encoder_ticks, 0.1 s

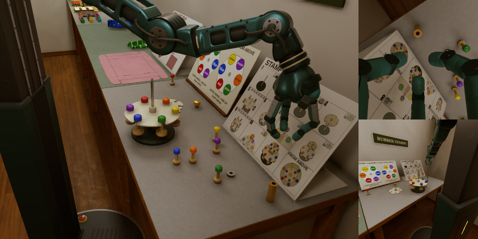R joints 26 56 52 -10 -69 -166, 638 -294 1083, 0 0 -100, -76 65 0, 33, tips 0 -26 152, 21 12 152, -21 12 152. Torso joints 793. Base. Camera 365 -895 1451, 3 87 -49, 100 -2 2
2347,2688,2636,1940,1260,163,33,0,-26,152,21,12,152,-21,12,152,793,0,0,2048

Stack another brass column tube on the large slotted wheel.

2347,2686,2636,1940,1261,163,33,0,-25,152,21,12,153,-21,12,152,767,0,0,2048
